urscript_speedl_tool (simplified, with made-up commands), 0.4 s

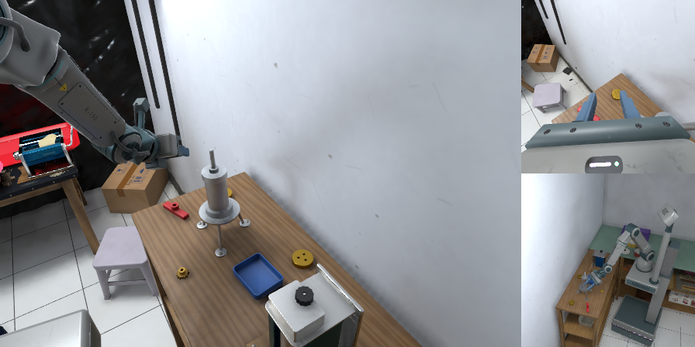R -228 459 735, 23 62 75, 97 -21 -13, 42. Camera 676, -2 58 81, 100 4 0

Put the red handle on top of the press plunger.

speedl(in_tool([-0.152, -0.121, 0.151, 0.16, 0.37, 0.33]), a=5)
rq_move(157)
